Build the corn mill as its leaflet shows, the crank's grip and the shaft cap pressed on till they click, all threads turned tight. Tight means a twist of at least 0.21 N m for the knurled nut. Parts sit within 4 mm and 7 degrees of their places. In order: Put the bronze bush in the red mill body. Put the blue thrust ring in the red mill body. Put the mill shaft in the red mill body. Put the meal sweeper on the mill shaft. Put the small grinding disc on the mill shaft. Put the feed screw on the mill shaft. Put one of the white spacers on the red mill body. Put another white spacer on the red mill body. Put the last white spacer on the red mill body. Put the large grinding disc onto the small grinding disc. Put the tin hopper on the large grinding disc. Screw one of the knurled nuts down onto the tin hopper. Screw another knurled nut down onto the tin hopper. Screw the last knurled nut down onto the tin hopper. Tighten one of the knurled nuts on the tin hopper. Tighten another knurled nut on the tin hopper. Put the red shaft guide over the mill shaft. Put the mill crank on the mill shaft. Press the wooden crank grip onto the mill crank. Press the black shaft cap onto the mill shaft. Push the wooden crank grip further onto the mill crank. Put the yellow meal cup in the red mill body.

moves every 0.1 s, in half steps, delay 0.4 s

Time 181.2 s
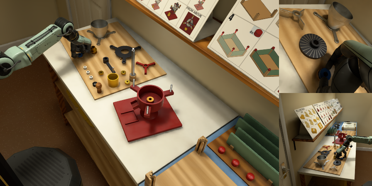C546 R422714531489599492557513581013t523534629i523577630m508554578r486550570e361659441

R500482500t500498500i500502500
R500468500502500500500t500497500i499503500m500499502r500499502
R500454500505500497500t500494500i499506500m500499506r500499505
R500446498507500492500i499506500m500500507r500499507
R498454498505500493500m500500507r500499506
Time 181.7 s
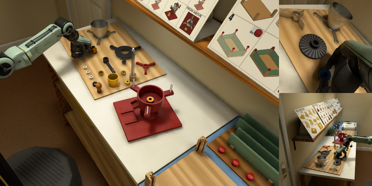C546 R422713531489599492557513581014t523533629i523578630m508554578r486550570e361659441

R498470498503498495500m500500505r500499504
R500486500502498498500
R500496500m500500502r500500501
hold
Rr500500501
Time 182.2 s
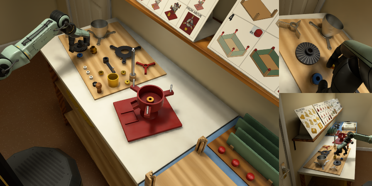C546 R421700531495600497557506582024t523527629i522586630m508553587r486548578e359659439

hold
Rt500498504i499504506
Rt500488515i497516516
Rt500474519i498530517
Rt498467513i499531509
Rt497475503
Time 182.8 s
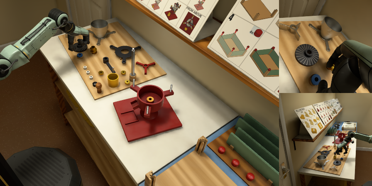C546 R421700531495600497557505582027t523525632i521589635m508553589r486548580e359659439

Ri500507499
hold
Rt499498500
hold
R500500500502500498500t500507502i500498501
